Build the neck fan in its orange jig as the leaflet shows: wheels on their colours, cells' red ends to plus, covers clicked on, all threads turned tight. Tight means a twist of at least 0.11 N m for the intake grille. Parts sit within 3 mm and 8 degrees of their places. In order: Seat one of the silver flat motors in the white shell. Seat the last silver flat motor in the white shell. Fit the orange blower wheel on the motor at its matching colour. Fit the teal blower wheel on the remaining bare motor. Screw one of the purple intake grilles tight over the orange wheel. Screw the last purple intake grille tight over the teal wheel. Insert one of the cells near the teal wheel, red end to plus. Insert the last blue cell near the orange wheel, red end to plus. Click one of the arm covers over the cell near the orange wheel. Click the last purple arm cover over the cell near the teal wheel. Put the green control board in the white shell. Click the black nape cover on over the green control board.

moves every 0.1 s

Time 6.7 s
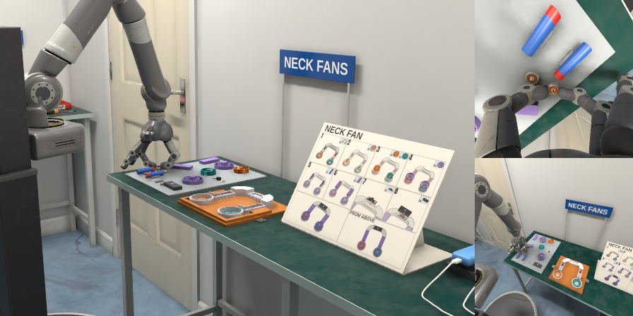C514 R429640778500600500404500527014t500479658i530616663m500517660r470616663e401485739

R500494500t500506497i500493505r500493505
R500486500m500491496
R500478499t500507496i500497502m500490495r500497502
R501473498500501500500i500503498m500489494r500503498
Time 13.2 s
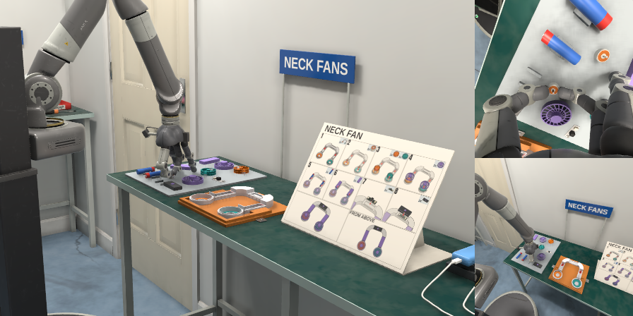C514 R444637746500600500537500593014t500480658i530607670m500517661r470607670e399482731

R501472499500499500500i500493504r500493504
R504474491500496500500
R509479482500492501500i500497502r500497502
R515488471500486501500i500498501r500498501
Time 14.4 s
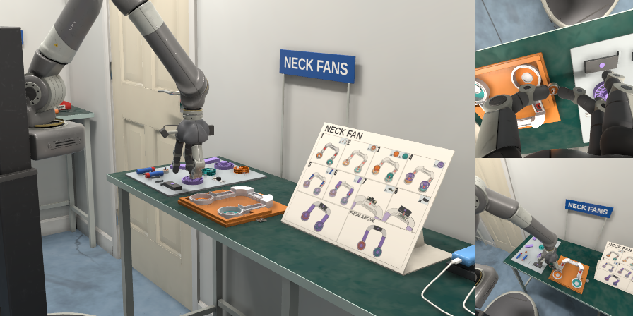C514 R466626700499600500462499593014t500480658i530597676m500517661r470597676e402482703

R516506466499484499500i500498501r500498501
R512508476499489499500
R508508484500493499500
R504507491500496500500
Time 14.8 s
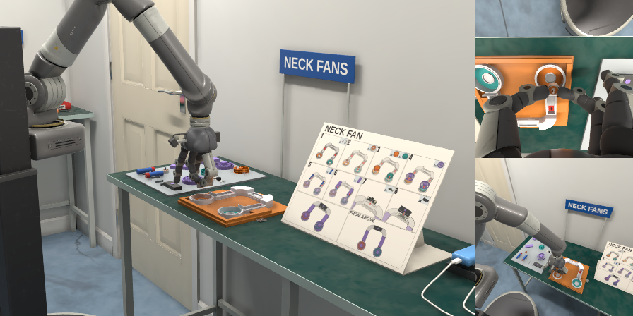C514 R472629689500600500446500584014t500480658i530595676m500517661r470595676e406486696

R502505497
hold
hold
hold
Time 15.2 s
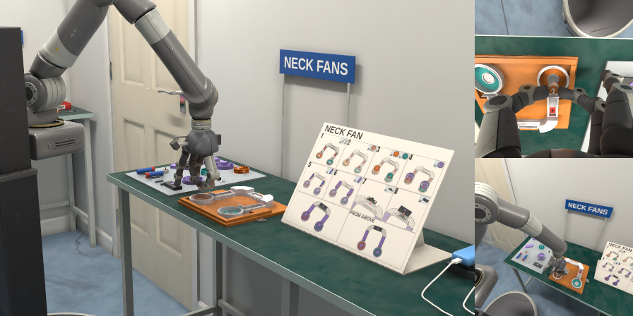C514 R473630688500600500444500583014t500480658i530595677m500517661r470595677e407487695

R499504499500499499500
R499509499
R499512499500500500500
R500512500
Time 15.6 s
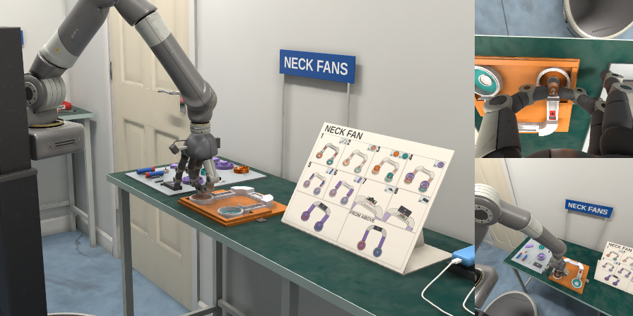C514 R472634687500600500444500583014t500480658i530595677m500517661r470595677e409489694

R500511500
R499508500
R500506500
R500504500
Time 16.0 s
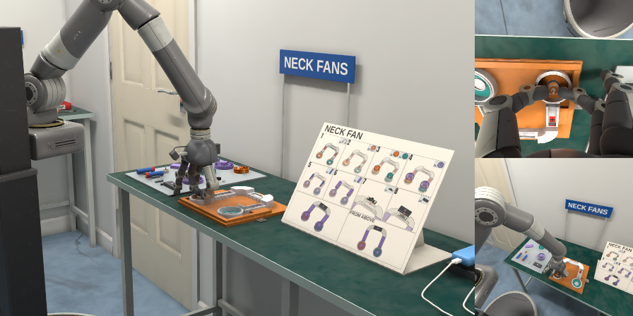C514 R472638687500600500444500583014t500480658i530595677m500517661r470595677e411491694

R500502500
R500501500
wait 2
Rt500505497m500492496
Rt500499500m500499500
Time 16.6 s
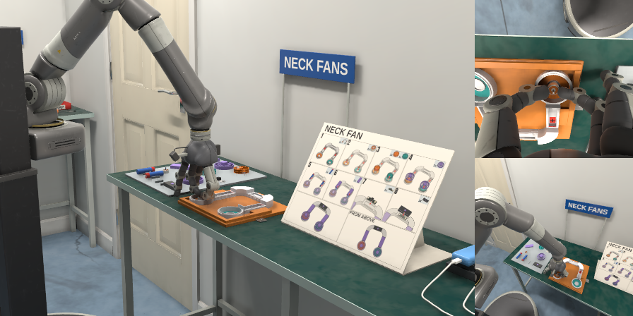C514 R472638687500600500444500583014t500480658i530595677m500517661r470595677e412491694

Rt500498500m500501500
Rt500497500m500503500
Rt500496500m500504500
R500501500
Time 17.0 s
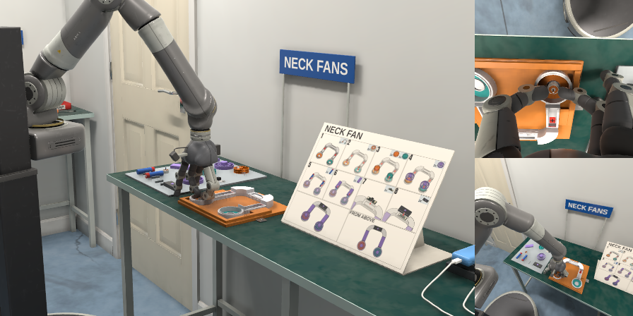C514 R472638687500600500444500583016t500478658i530595677m500518660r470595677e412491694

Rt500496501m500504501
hold
Rm500504501
Rt500497501
Rm500504501
Rt500497502
Rt500497502
R499498500m500503502
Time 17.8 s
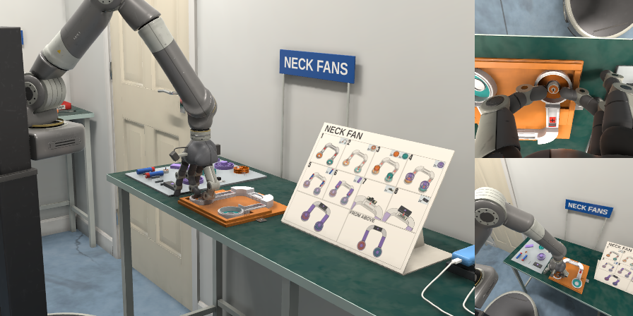C514 R472638687500600500444500583022t500476657i530595677m500521660r470595677e412491694

R499492500t500497502
R500484500t500498501i500514493m500503501r500514493
R500477501t500500499i500519490m500500499r500519490
R498475506t500502499i500518489r500518489
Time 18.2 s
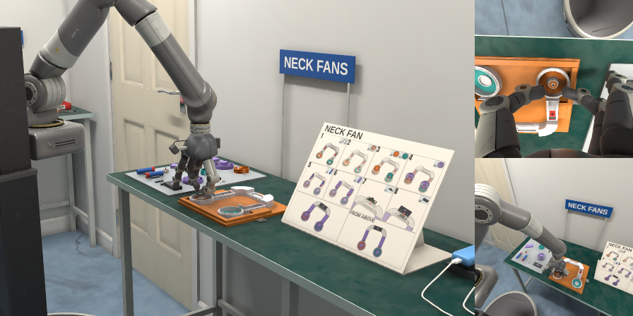C514 R472632687500600500444500583027t500473659i530605672m500524662r470606671e408488695

R494479513i500512491r500512491
R489486525500501500500i500509493m500499499r500509492
R484494536500502500500i500511491r500511491
R481499545500502501500
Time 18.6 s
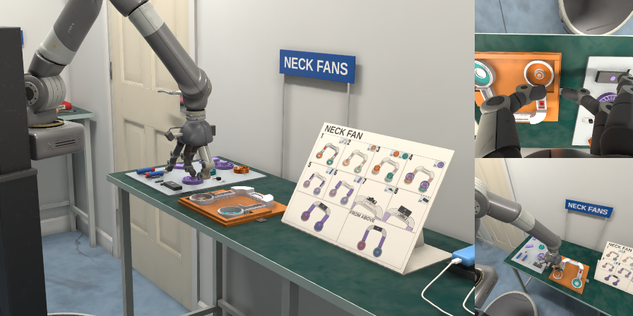C514 R468625698501600500445501584024t500475658i530619661m500523660r470619661e401482700

R479501551500503501500
R478500553500503500500
R476500554500502500500
R476500553500502500500
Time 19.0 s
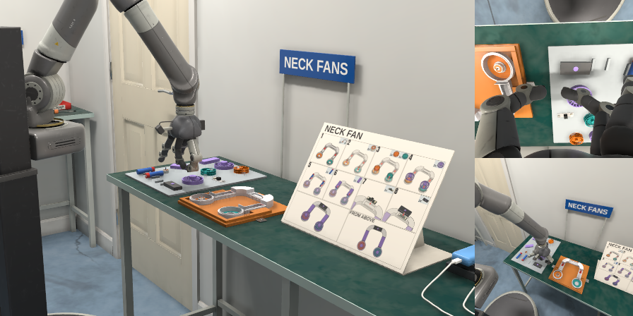C514 R458625721501600499448501586024t500475658i530624657m500523660r470624657e397479711

R477500553501503500500
R477500553501503501500
R477500553501502501500
R478501552500502500500
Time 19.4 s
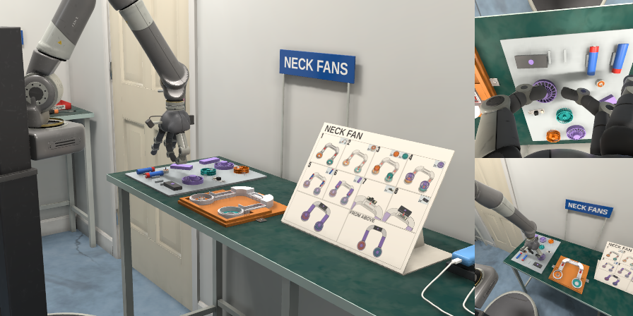C514 R447625745500600500452500588024t500475658i530624657m500523660r470624657e393477721

R478501549500502500500
R481504544
R484507537501501501500
R488510528501502500500
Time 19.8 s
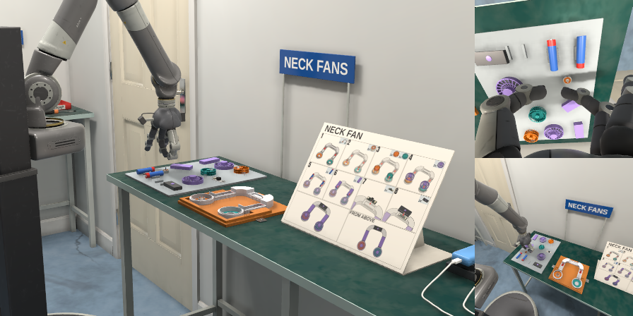C514 R439627764500600499455501589024t500475658i530624657m500523660r470624657e392478731

R491511520
R494510512
R498507506
R500505502
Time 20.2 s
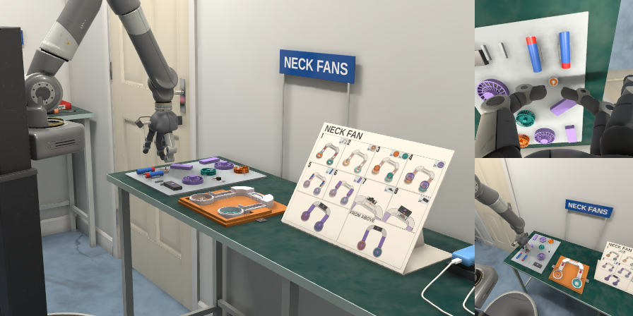C514 R436631771501600499456501590024t500475658i530624657m500523660r470624657e394480735

hold
hold
hold
R500505499
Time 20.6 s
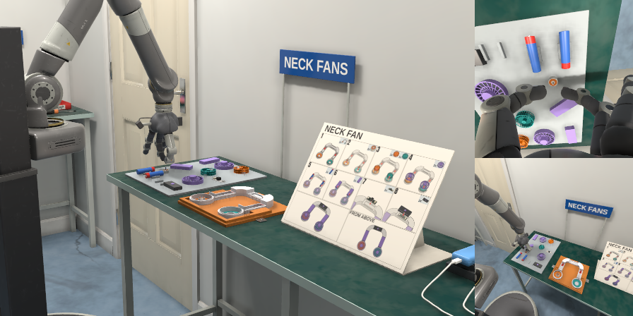C514 R436632771501600500456500590024t500475658i530624657m500523660r470624657e395480735

R500510499500500501500
R500513500
R501514500
R500512500
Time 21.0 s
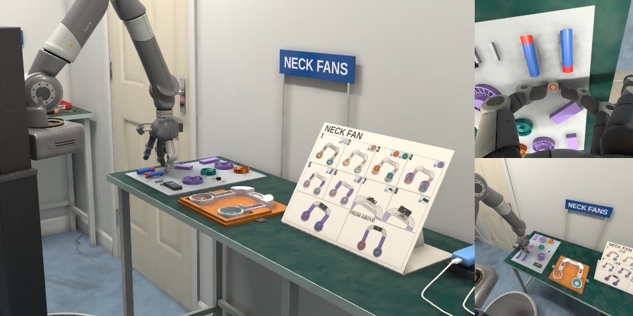C514 R436638770499600500456500590024t500475658i530624657m500523660r470624657e399483737

R500509500
R500505500
R500502500
R500501500
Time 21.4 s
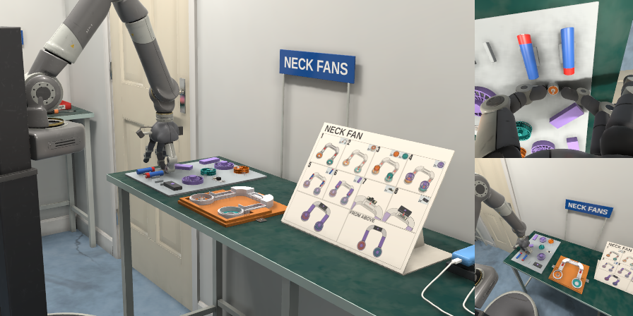C514 R436640771500600500456500590024t500475658i530624657m500523660r470624657e401485739

hold
Rt500505500m500495500
hold
Rm500495500
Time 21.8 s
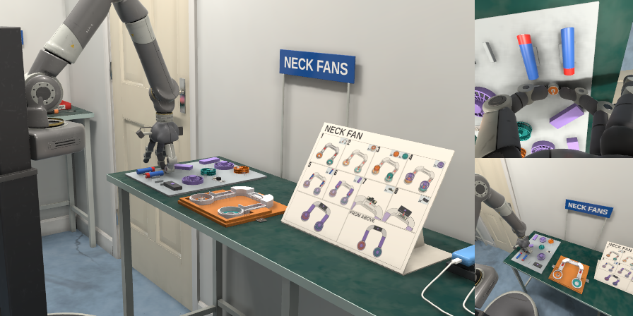C514 R436640770500600500456500590018t500478658i530624657m500520660r470624657e401485739

Rt500504499m500495500
Rm500495500
Rt500499500m500499500
Rt500502498i500498502m500495497r500498502
Rt500505496i500493506m500490494r500493506
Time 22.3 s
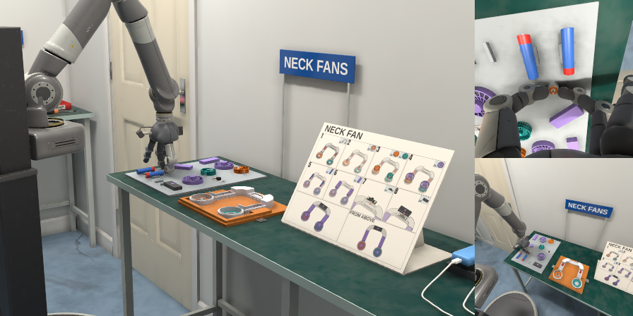C514 R436640771500600500456500590014t500479658i530624657m500517660r470624657e401485739

Rt500508495m500486492
Ri500492506r500492506
Rt500510495i500492506m500485492r500492506
Ri500492506r500492506
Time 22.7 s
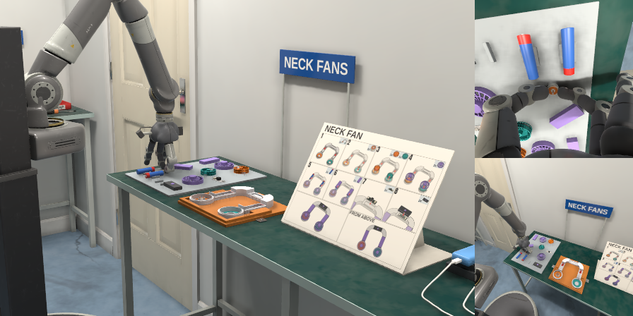C514 R436640770500600500456500590014t500479658i530615665m500516660r470615665e401485739

Ri500492505r500492505
Ri500492505r500492505
Ri500492505r500492505
R500497500i500492505r500492505
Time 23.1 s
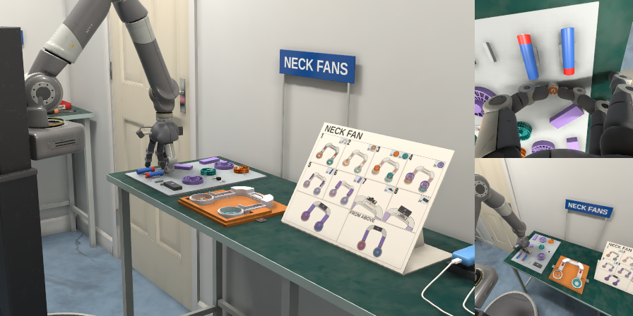C514 R436640770500600500456500590014t500479658i530607670m500516660r470607670e401485739

R500490500i500492504r500492504
R500482499
R500474499
R503473495500504500500i500496501m500486493r500496501
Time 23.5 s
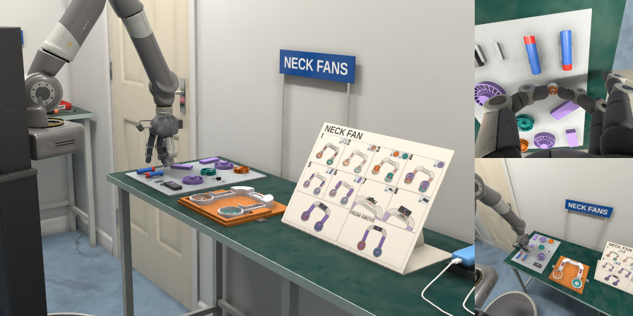C514 R436633770500600500456500590014t500479659i530598675m500516660r470598675e396481735

R506476488500509500500
R512484477500517500500
R518493466500525500500
R522499457500531500500
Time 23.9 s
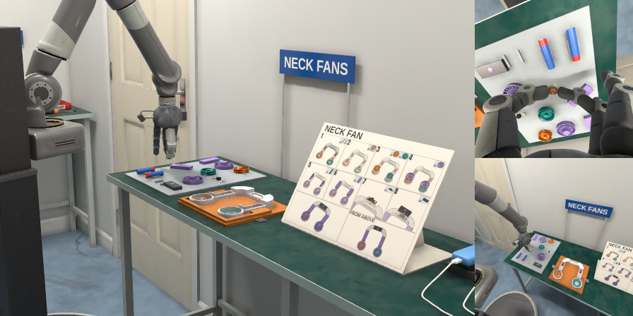C514 R441625761500600500480500598014t500479658i530594676m500516660r470594676e391477729

R525500452500536500500
R526500450500537500500
R526500450500537500500
R526500450499538500500
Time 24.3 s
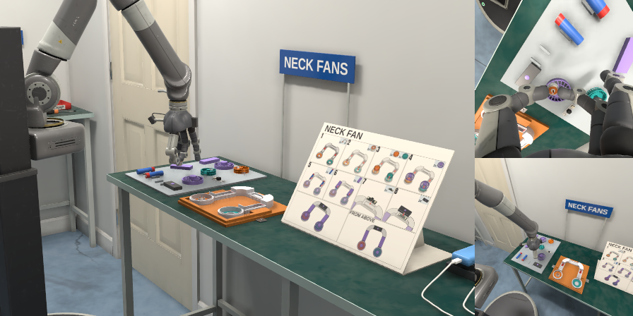C514 R453625739500600501535499593014t500479658i530594676m500516660r470594676e394478724

R526500449499537500500
R526500449500537500500
R526500449500537500500
R526500450499537500500
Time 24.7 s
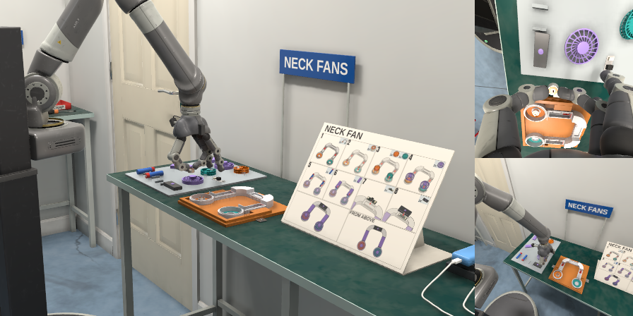C514 R463625719500600501577500564014t500479658i530594676m500516660r470594676e401481720

R526500450499537500500
R526500450499537499500
R526500449499537499500
R526500450500537500500
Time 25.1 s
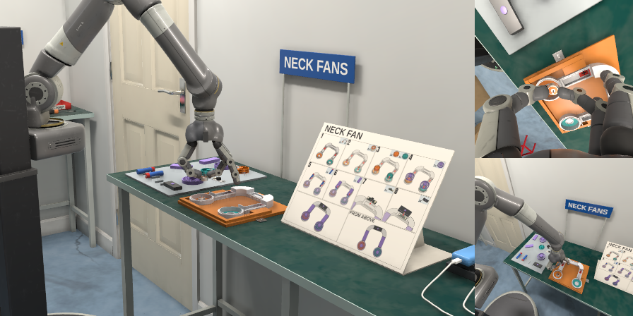C514 R476625693500600500600500503014t500479658i530594676m500516660r470594676e410487716

R526500450500537500500
R525500451499536499500
R525501452499535499500
R522503457500531499500
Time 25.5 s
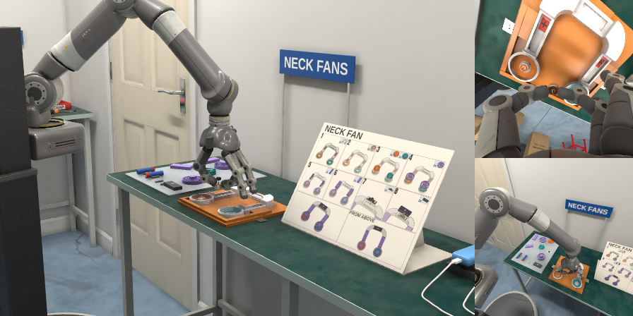C514 R487625671499600500586501449014t500479658i530594676m500516660r470594676e420497711

R519506463500526499500
R514507472499520499500
R510508481499515499500
R506507489500509499500
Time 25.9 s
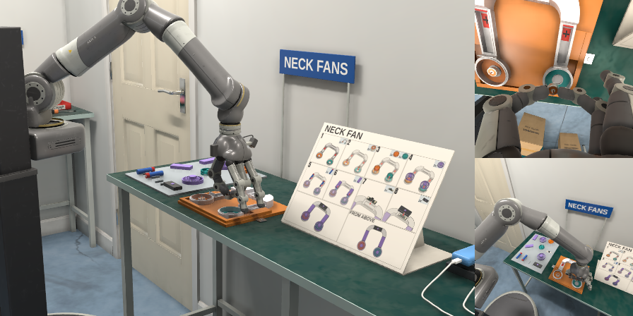C514 R494629658500600500564500424014t500479658i530594676m500516660r470594676e428506707

R503506494500504499500
hold
R500501500
hold
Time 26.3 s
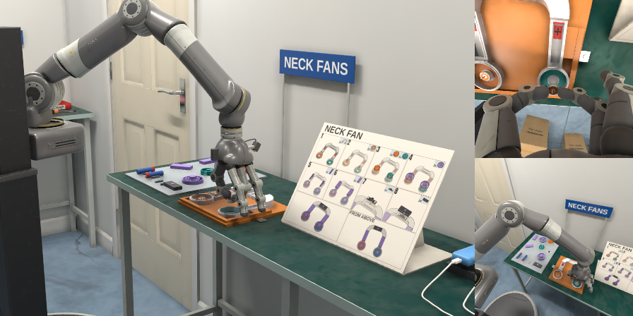C514 R495630657500600500561500421014t500479658i530594676m500516660r470594676e429507706

hold
R500504500
R500509500
R500512500
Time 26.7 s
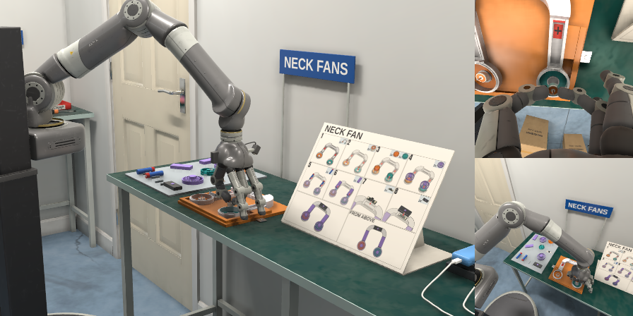C514 R495633656500600500562500421014t500479658i530594676m500516660r470594676e429508706

R500512501
R500511501
R500509500
R500506500
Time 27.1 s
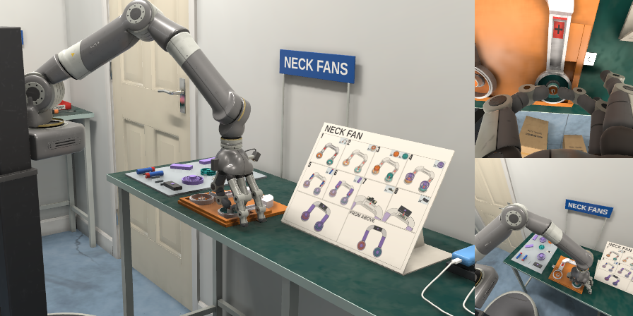C514 R495638656500600500562500421014t500479658i530594676m500516660r470594676e431511705

R500504500500501500500
hold
R500502500
hold
hold
R500500500
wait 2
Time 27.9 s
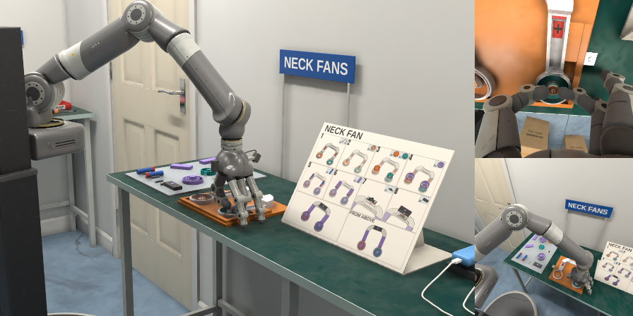C514 R495638656500600500561500421014t500479658i530594676m500517660r470594676e431511705

hold
Rt500506497m500491496
Rt500501499m500498499
Rt500499500m500501500
Rt500497500m500503500
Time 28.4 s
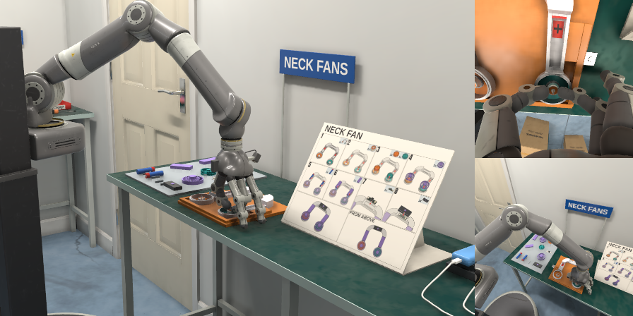C514 R495638656500600500561500421014t500479658i530594676m500517660r470594676e431511705

Rt500496500m500504500
Rm500503500
Ri500502499m500503500r500502499
hold
Rt500498501
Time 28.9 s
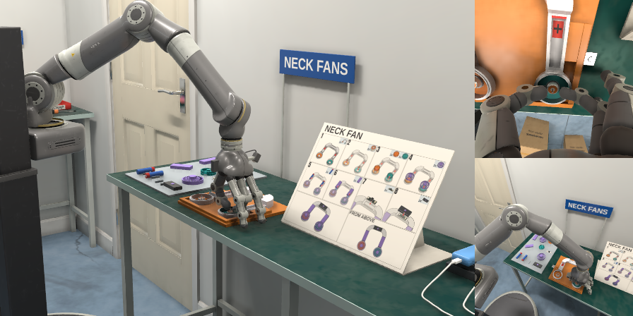C514 R495638656500600500561500421020t500477658i530595676m500520660r470595676e431511705

Rm500502501
Rt500498501
Rt500498501m500502501
hold
R500499500t500498501
R500494501
R500486501t500491500i500511495m500508500r500511495
R500478501t500486501i500519490m500515502r500519490
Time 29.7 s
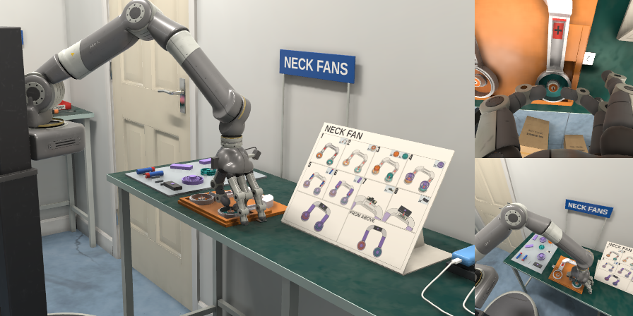C514 R495635657500600500561500421026t500473659i530598674m500523661r470598674e430509706

R500475505t500486505i500517490m500515505r500517490
R500478515500502500500i500516489r500516489
R501485528500505501500i500512491r500512491
R503493544500508501500i500509493r500509493
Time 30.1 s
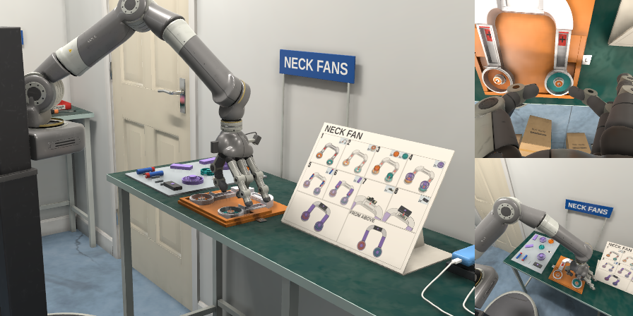C514 R495626661501600500559500419053t500461663i530617663m500537665r470617663e427504711

R504498555500509501500i500505496r500505496
R504500561500510500500
R503500564500511500500i500502498r500502498
R503500564500511500500
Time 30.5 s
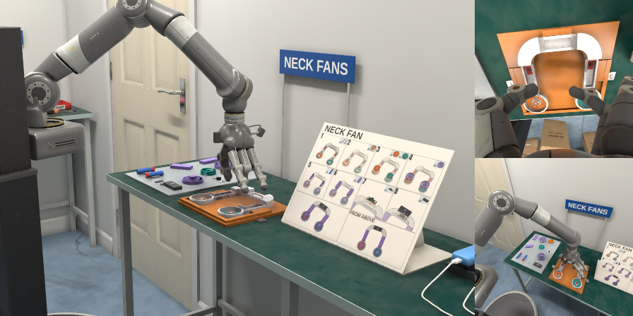C514 R497625690500600500544500410055t500459664i530624658m500538665r470624658e423501727

R504500564500510500500
R505500564500510500500i500502498r500502498
R504500564500511500500i500503497r500503497
R504500564500511500500
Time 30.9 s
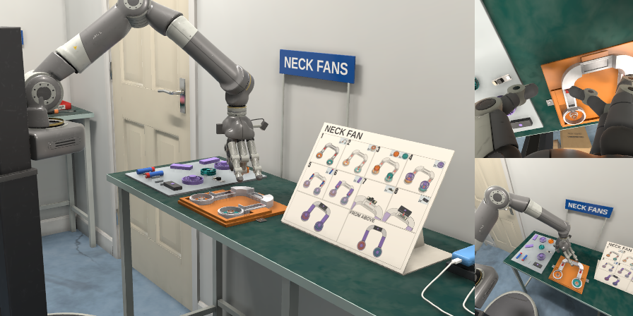C514 R499625715500600499531499405055t500460664i530622659m500538665r470622659e419502743

R504500564501510500500
R504500564501510500500
R504501563500511500500
R503501562500511500500
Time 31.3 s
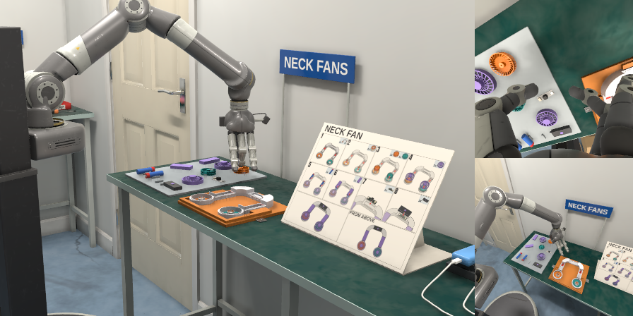C514 R500625743500600500514500401055t500460664i530622659m500538665r470622659e416507758

R503502558501509500500
R503505550501508500500
R503507539500507500500
R502508529500505500500
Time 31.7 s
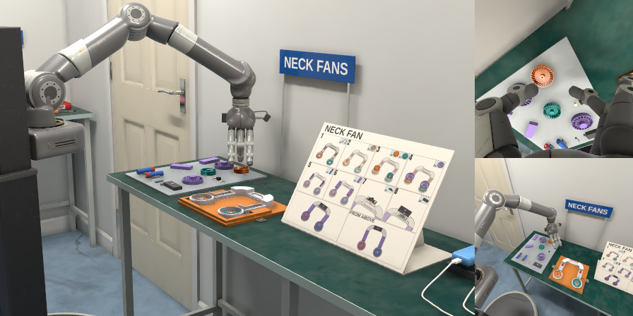C514 R502627769500600499498499400055t500460664i530622659m500538666r470622659e414514768

R501507518
R501505508501501500500
R500503502
R500502500
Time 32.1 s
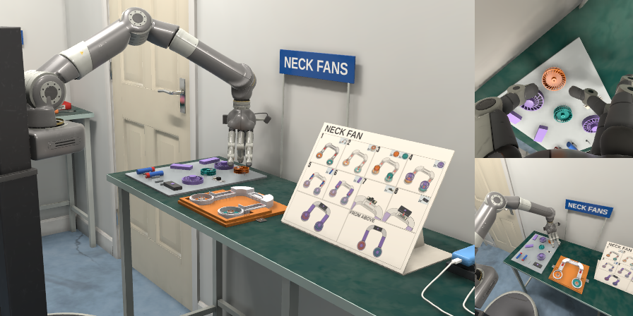C514 R502630774500600500496500400055t500460664i530622659m500538666r470622659e414517770

hold
hold
R500505499
R500510498500500499500
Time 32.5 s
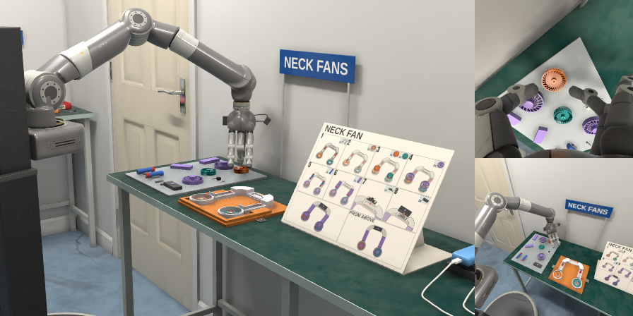C514 R502632774500600500496500400055t500460664i530622659m500538666r470622659e414518770

R501514499
R501515500
R500513499
R500509499
